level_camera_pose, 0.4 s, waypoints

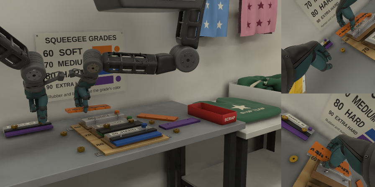R -246 299 1171, 0 100 0, -50 0 86, 45, tips 15 17 124, 24 77 126, 6 76 125, -10 42 57. L -351 290 993, 1 100 1, 36 0 -93, 13, tips 15 -33 124, 24 -61 126, 6 -61 126, -10 -40 66. Base. Camera 1236, -1 21 98, 100 3 0
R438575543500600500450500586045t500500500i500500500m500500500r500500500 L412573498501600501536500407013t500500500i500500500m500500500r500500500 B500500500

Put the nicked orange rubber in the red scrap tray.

R462575547500600500474500597030t501518497i498491499m500490498r500500499 L412573498501600500536500407014t500500499r500500499
